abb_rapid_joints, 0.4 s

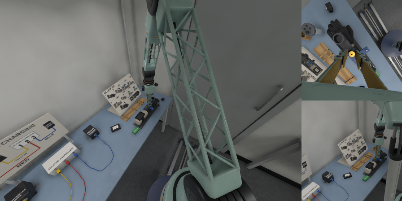R joints -2 44 111 0 25 -86, 756 29 142, 0 0 -100, -100 3 0, 33. Torso joints 223. Base. Head -14 44. Camera 60 189 857, 70 -18 -69, -25 -97 0
MoveAbsJ [-2.3,44.1,110.6,0.0,25.2,-85.7], vmax, fine, tool0;
g_MoveTo 33.1;
Set_torso [223.4];
Set_base [0.0,0.0,0.0];
Set_head [-14.4,43.8];

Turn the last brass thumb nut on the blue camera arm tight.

MoveAbsJ [-2.3,44.1,110.6,0.0,25.2,-81.0], vmax, fine, tool0;
g_MoveTo 15.2;
Set_base [0.1,-0.1,0.0];
